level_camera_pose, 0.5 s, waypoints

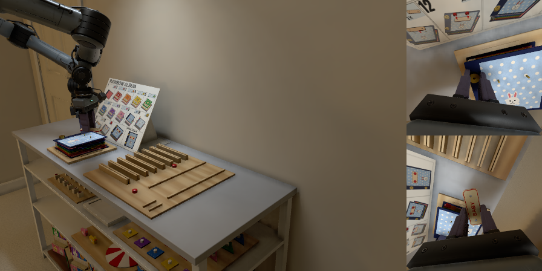R -460 405 1236, 0 100 0, -25 0 -97, 30. L -564 487 1447, 0 100 0, 35 0 -94, 22. Base. Camera 555, 0 34 94, 100 1 0
R385601559500600500475500403030 L359622612500600500535500406022 B500500500

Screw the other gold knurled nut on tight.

R385601559500600500475500403027 L359622612500600500520500402018
